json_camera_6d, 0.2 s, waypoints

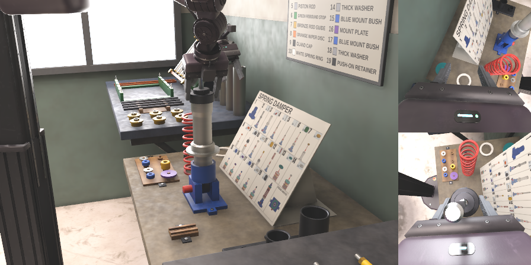R 7 -105 1123, -9 70 71, 97 -10 23, 68. L 118 -197 1465, 32 92 -23, -86 18 -48, 66. Base. Camera 575, -3 -95 -31
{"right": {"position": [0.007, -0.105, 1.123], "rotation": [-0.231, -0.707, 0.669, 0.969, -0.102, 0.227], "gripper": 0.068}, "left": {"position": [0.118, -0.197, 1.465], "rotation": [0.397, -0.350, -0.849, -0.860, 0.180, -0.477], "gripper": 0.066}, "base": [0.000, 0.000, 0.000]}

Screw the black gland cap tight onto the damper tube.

{"right": {"position": [0.007, -0.104, 1.122], "rotation": [0.098, -0.723, 0.684, 0.992, 0.015, -0.127], "gripper": 0.056}, "left": {"position": [0.118, -0.198, 1.465], "rotation": [0.397, -0.349, -0.849, -0.860, 0.180, -0.477], "gripper": 0.066}, "base": [0.000, 0.000, -0.001]}
